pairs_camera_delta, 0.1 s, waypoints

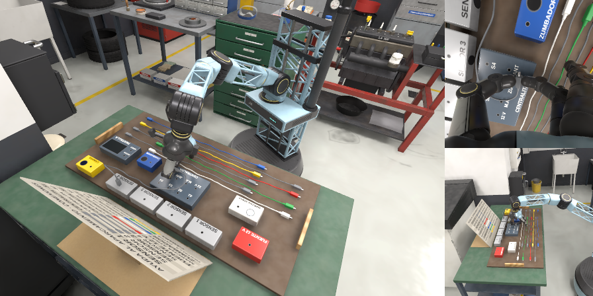R -173 75 860, -26 67 69, 29 -63 72, 8, tips 0 -18 158, 30 97 175, 0 14 160, -30 97 176. Base. Camera 704, 5 -73 -68

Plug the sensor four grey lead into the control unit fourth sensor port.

position x=+10 y=-1 z=-4 rotation rx=-6.9 ry=+13.8 rz=+8.5 grip=-8 thumb thumb_x=+0 thumb_y=+3 thumb_z=-1 index index_x=+0 index_y=+0 index_z=+0 middle middle_x=+0 middle_y=-8 middle_z=-5 ring ring_x=+0 ring_y=+0 ring_z=+0 | base forward=+0 left=+0 turn_left=+0.0
